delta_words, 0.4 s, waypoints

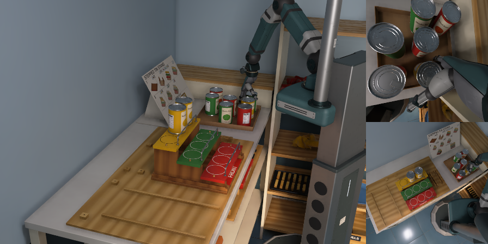R 371 861 2193, 27 80 -54, -36 60 71, 96, tips 21 -13 123, 26 140 101, 4 145 109. Base. Camera 969, 0 41 91, 100 -1 0

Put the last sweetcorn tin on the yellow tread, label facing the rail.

R right 2 down 13 near 2 tipaway 0t500500500i500500500m500500500 B500500500
